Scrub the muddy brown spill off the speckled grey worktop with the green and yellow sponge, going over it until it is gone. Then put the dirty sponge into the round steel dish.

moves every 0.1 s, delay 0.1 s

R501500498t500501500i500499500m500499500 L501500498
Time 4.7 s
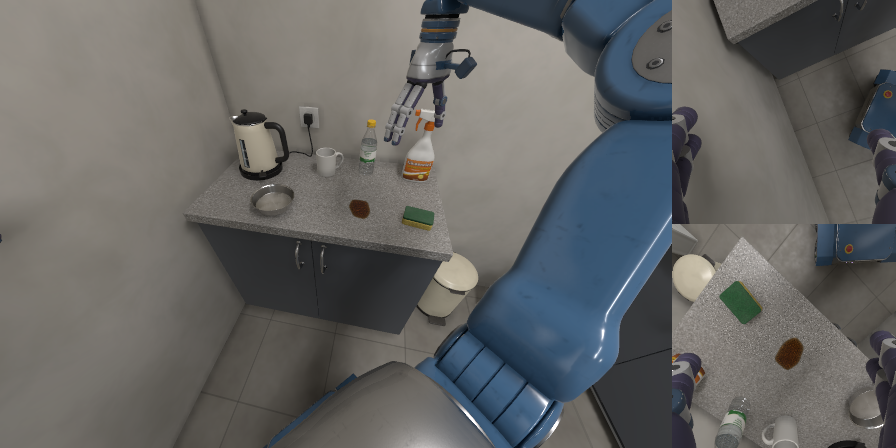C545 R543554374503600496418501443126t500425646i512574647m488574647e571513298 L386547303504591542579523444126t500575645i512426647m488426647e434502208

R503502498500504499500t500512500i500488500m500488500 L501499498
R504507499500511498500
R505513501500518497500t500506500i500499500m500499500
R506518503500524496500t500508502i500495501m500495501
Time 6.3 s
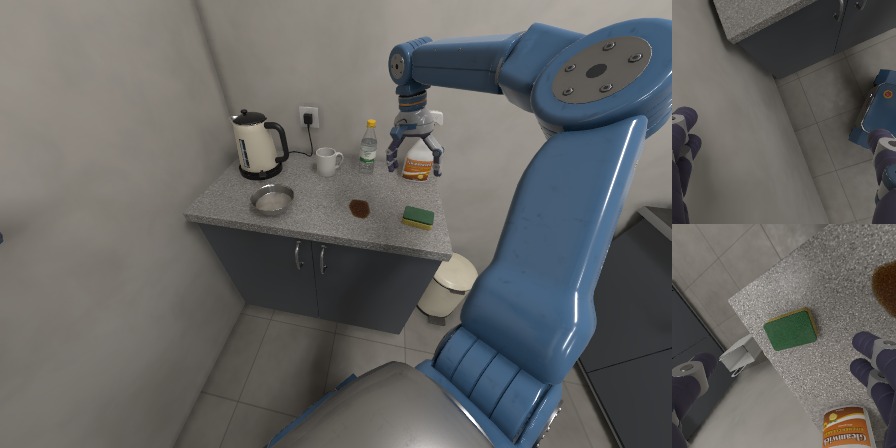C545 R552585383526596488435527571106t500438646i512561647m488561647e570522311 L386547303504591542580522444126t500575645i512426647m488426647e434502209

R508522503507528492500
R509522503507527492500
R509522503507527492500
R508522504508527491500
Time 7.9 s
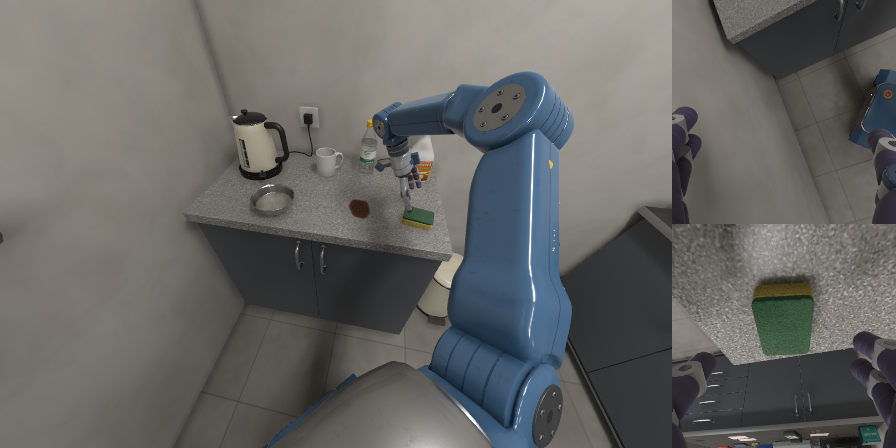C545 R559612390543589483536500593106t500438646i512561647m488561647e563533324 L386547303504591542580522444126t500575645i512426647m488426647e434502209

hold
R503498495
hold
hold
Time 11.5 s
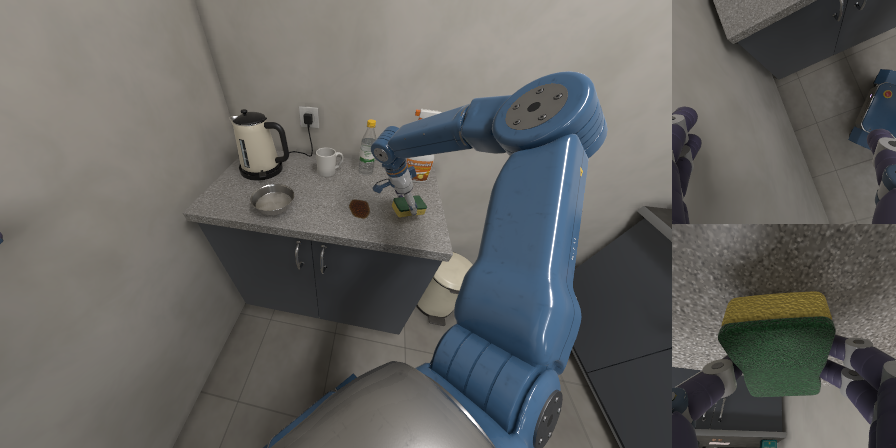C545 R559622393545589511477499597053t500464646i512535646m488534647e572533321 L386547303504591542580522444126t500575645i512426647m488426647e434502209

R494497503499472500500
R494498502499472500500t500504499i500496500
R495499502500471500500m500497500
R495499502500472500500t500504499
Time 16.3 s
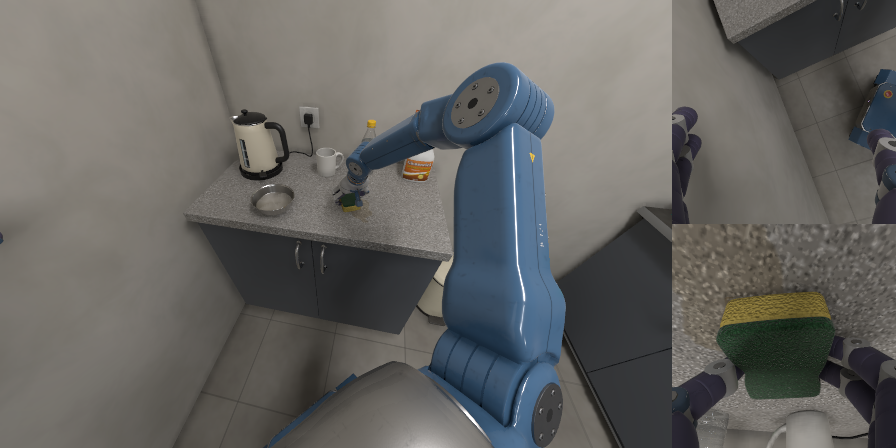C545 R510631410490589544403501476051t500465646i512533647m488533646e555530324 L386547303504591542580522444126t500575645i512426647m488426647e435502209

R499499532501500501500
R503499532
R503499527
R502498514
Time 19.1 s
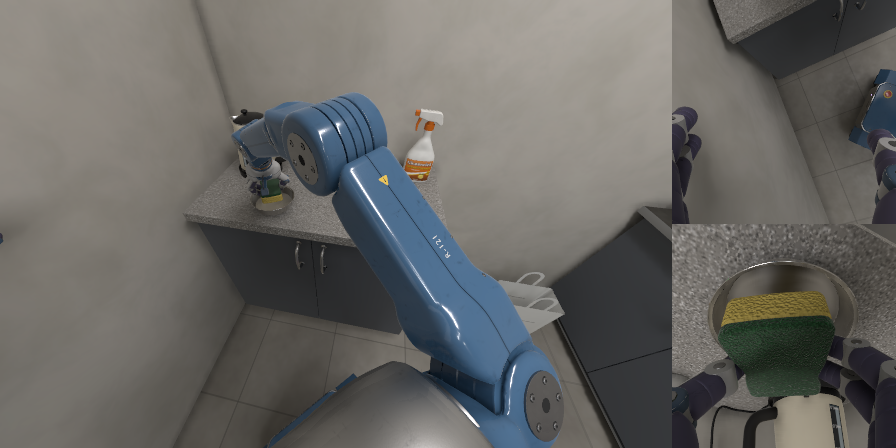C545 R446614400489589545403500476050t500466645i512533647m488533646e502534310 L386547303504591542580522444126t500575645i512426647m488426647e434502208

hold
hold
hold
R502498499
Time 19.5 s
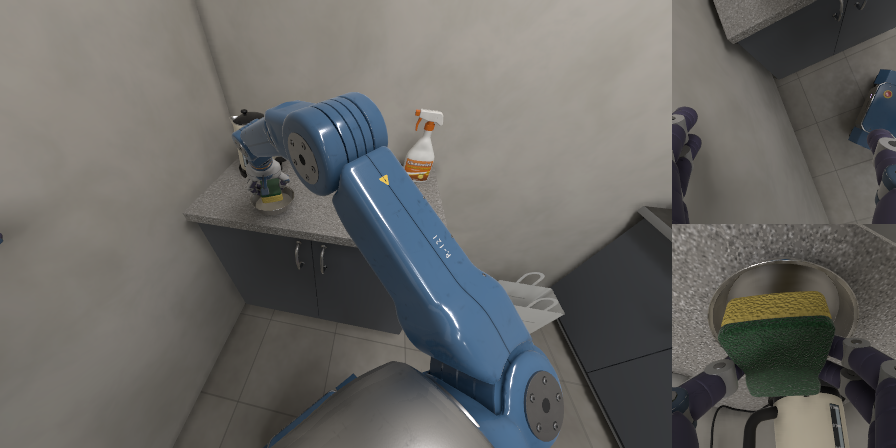C545 R446614401489589545403500476050t500466645i512533647m488533646e502534310 L386547303504591542580522444126t500575645i512426647m488426647e434502209

hold
hold
hold
R500507502
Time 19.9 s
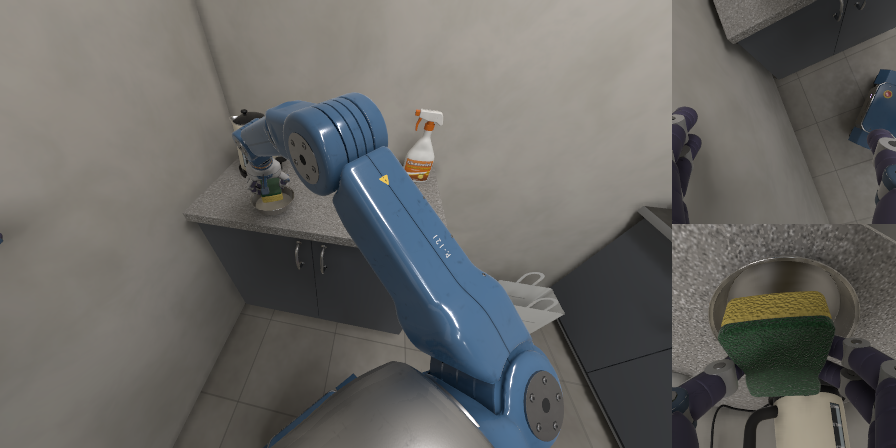C545 R446614401489589545403500476050t500466645i512533647m488533646e502534310 L386547303504591542580522444126t500575645i512426647m488426647e434502209

R499514507
R499522508
R500525505
R501521500
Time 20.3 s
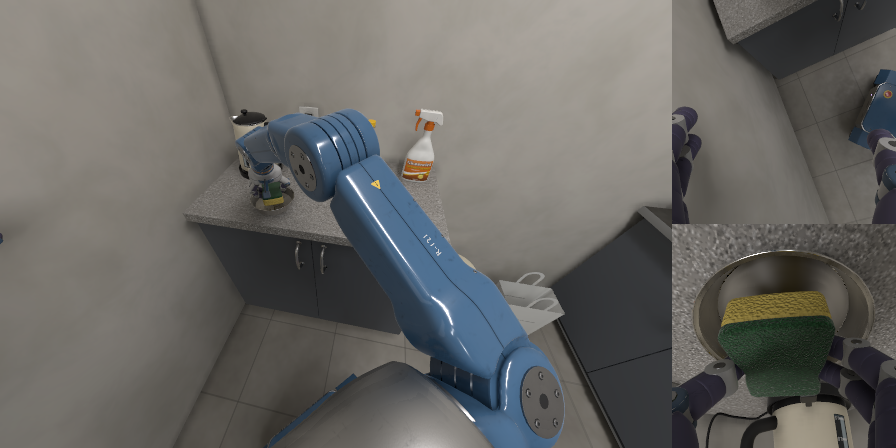C545 R445623405489589544403500476050t500466645i512533647m488533646e500541314 L386547303504591542580522444126t500575645i512426647m488426647e434502208

R501513497
R502506497
R502501497
hold
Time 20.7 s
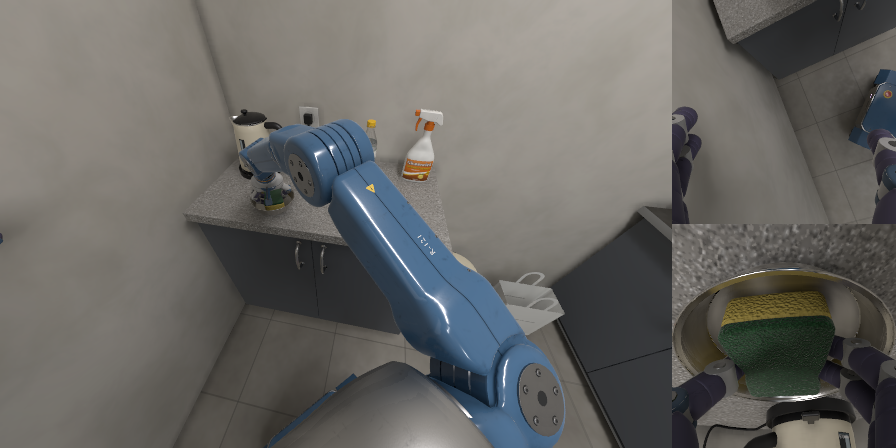C545 R445627405489589545403500476050t500466645i512533647m488533646e500543315 L386547303504591542580522444126t500575645i512426647m488426647e434502209

hold
R501500497
R502501497t500499500i500501500m500501500
Rt500492500i500508500m500508500
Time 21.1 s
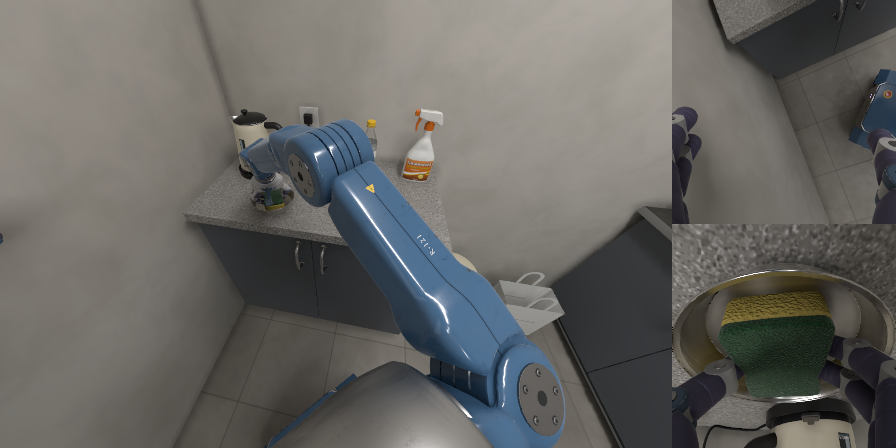C545 R445627405489589545403500476051t500465645i512533647m488533646e500543315 L386547303504591542580522444126t500575645i512426647m488426647e434502209

Rt500488500i500512500m500513500
Rt500490500i500511500m500512500
R501497497m500507500
R502487496i500503500
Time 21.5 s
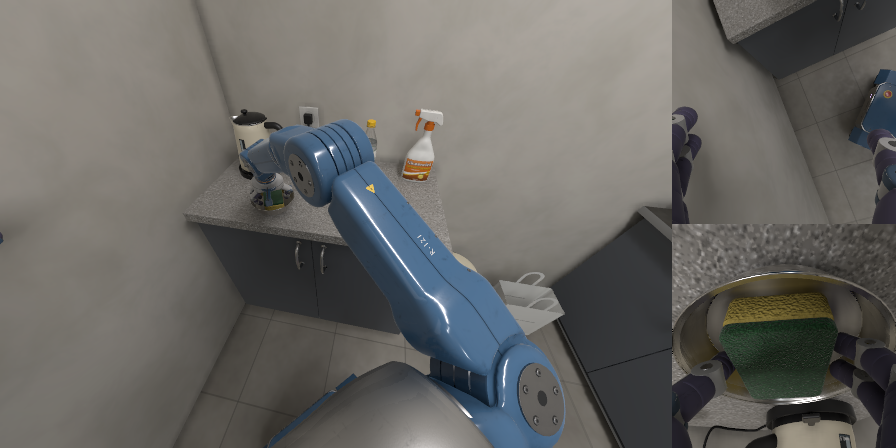C545 R445627405489589545403500476075t500454645i512545647m488545647e500543315 L386547303504591542580522444126t500575645i512426647m488426647e434502209

R502474494
R504460487
R506454480
R507451474
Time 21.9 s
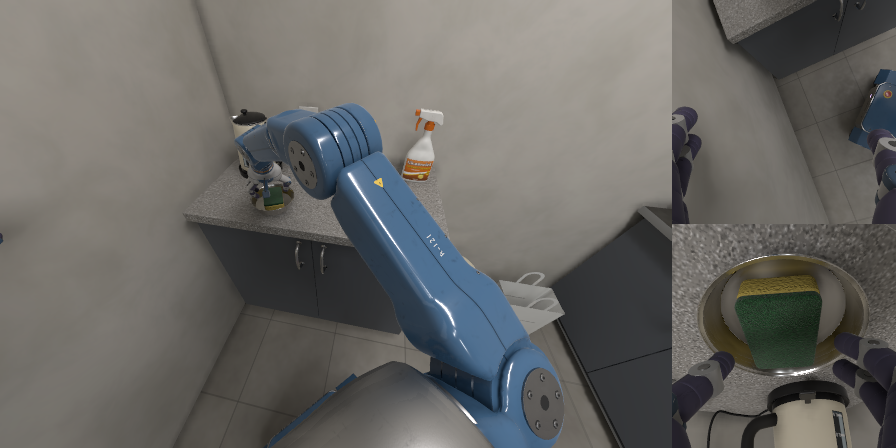C545 R446613401489589545403500476077t500452645i512547647m488547647e502533309 L386547303504591542580522444126t500575645i512426647m488426647e434502208

R507456471
R506466474
R505478480
R504490489
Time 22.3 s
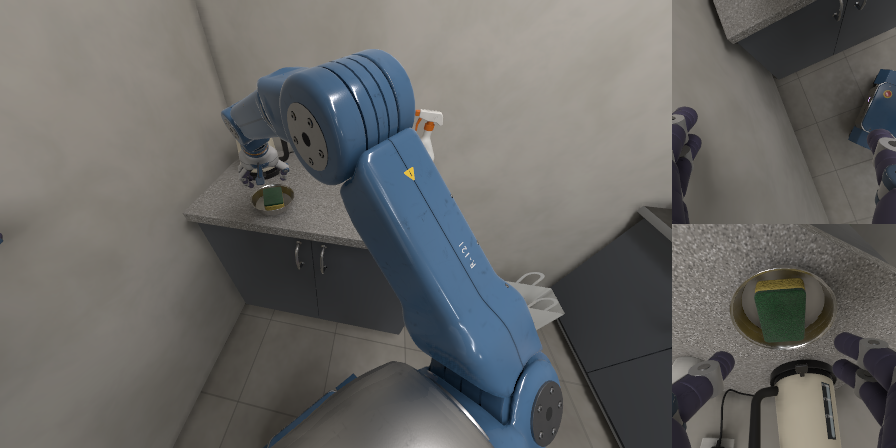C545 R448599392489588545403500476077t500452645i512547647m488547647e504524301 L386547303504591542580522444126t500575645i512426647m488426647e434502209

R502496496
hold
hold
hold
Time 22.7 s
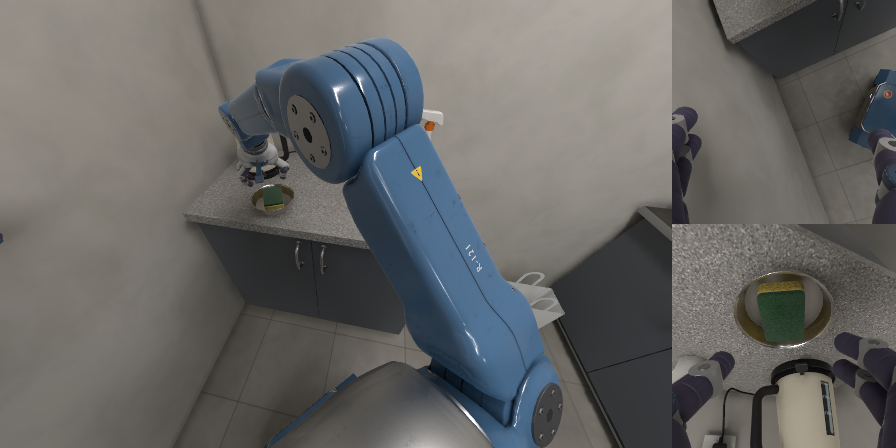C545 R448597390489589545403500476077t500452645i512547647m488547647e505521298 L386547303504591542580522444126t500575645i512426647m488426647e434502208

hold
R501499497
hold
R501499497
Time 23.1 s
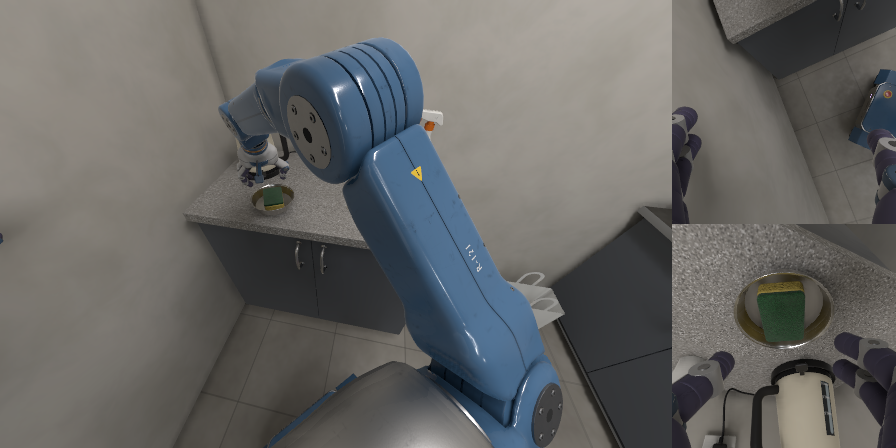C545 R448597390489589545403500476077t500452645i512547647m488547647e505521298 L386547303504591542580522444126t500575645i512426647m488426647e434502208

R501499497
hold
hold
hold
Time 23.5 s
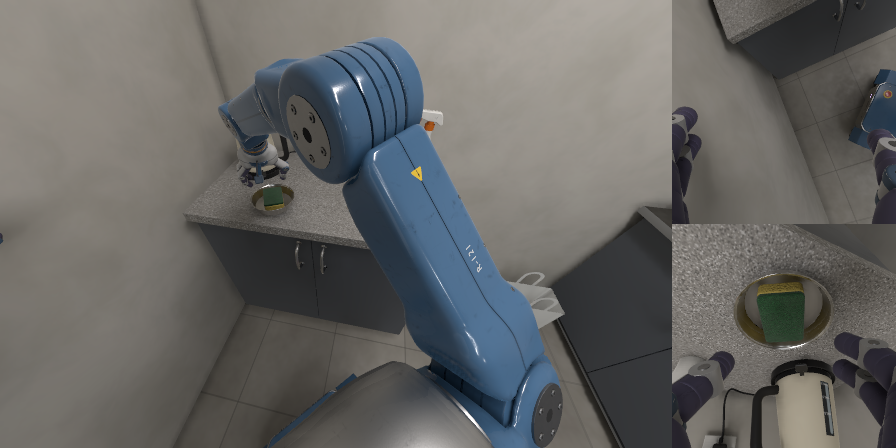C545 R448597390489589545403500476077t500452645i512547647m488547647e505521298 L386547303504591542580522444126t500575645i512426647m488426647e434502209

hold
hold
hold
hold
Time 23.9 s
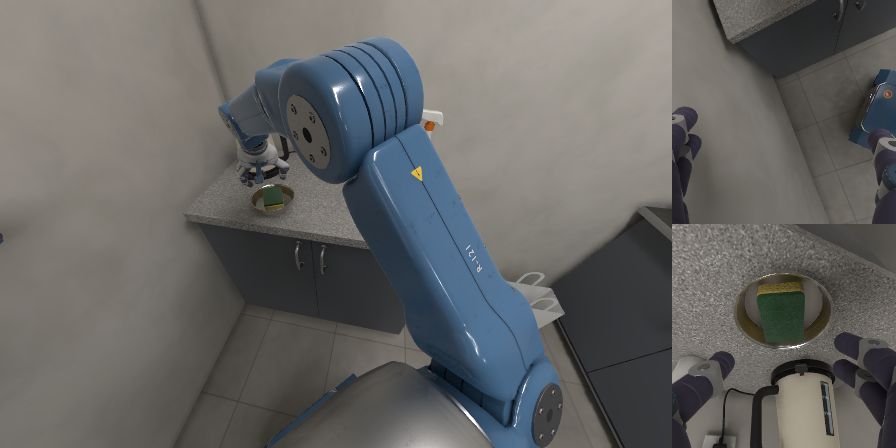C545 R448597390489589545403500476077t500452645i512547647m488547647e505521298 L386547303504591542580522444126t500575645i512426647m488426647e434502209

hold
hold
hold
hold
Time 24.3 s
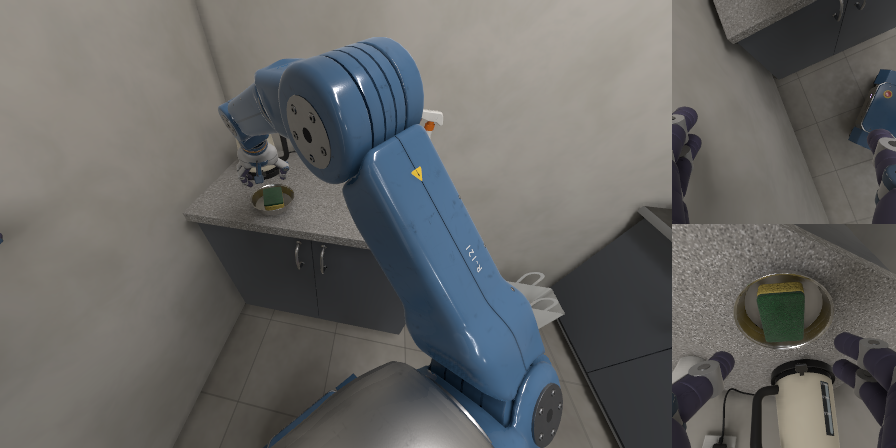C545 R448597390489589545403500476077t500452645i512547647m488547647e505521298 L386547303504591542580522444126t500575645i512426647m488426647e434502209

hold
hold
hold
hold
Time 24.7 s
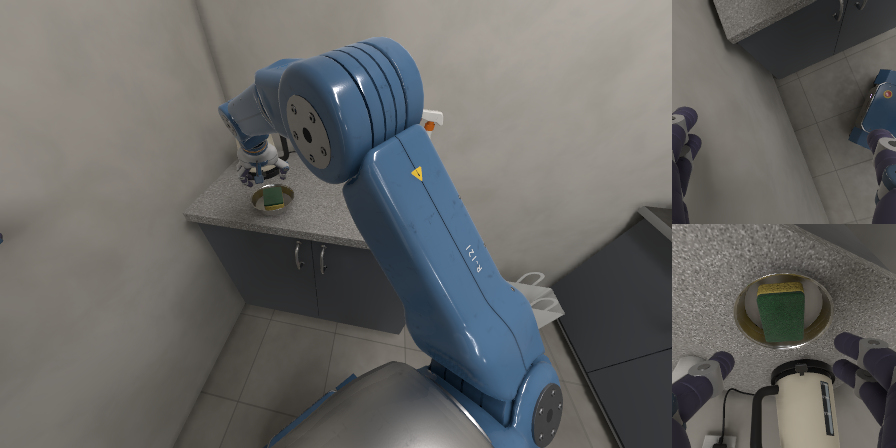C545 R448597390489589545403500476077t500452645i512547647m488547647e505521298 L386547303504591542580522444126t500575645i512426647m488426647e434502209

done
